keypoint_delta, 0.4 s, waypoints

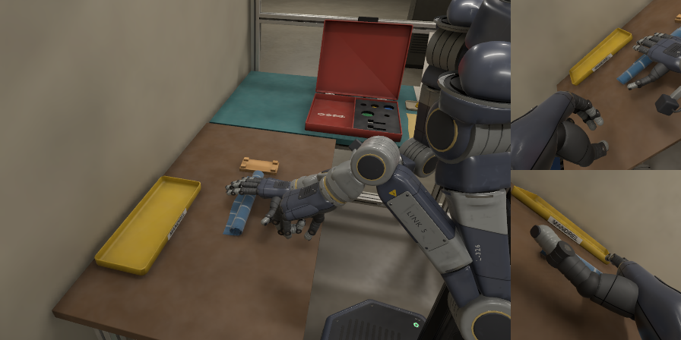R 1 671 761, -45 88 12, -85 -47 25, 96, tips 121 32 36, 26 139 101, 4 148 107, -17 141 102, -40 122 86. L 89 521 528, 0 100 0, 96 0 -29, 23, tips 15 -28 125, 24 -65 125, 7 -66 125, -10 -40 66, -22 -39 59. Base. Camera 1508, 0 57 82, 100 0 0

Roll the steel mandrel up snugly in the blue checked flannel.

R539494489497497500504502496t500500500i500499501m500500500r500500500l500502497 L500500500504500499495500501t500501500m500499500r500500500l501500500 B500500500
